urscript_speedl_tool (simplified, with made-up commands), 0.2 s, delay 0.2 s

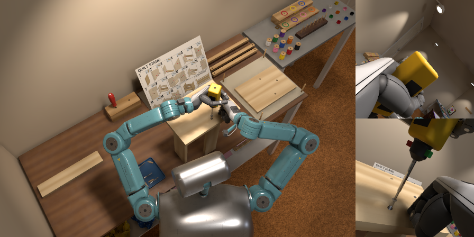R 163 1210 737, -32 90 29, -16 -35 92, 0, tips 21 44 81, 17 51 125, 6 43 74. L 167 1040 699, 94 -6 -34, -34 2 -94, 0, tips 16 -35 120, 21 -48 122, 5 -35 116. Base. Camera 2397, -2 86 51, 100 2 0

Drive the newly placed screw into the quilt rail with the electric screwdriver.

right: speedl(in_tool([0.000, 0.000, 0.000, 0.00, 0.00, 0.00]), a=5)
right: rq_move(255)
right: set_thumb([0.000, 0.000, 0.000])
right: set_index([0.000, 0.000, 0.000])
right: set_middle([0.000, 0.000, 0.000])
left: speedl(in_tool([-0.006, -0.003, 0.001, 0.00, 0.00, 0.00]), a=5)
left: rq_move(255)
left: set_thumb([0.000, 0.000, 0.000])
left: set_index([0.000, 0.000, 0.000])
left: set_middle([0.000, 0.000, 0.000])
set_base([0.000, 0.000, 0.00])
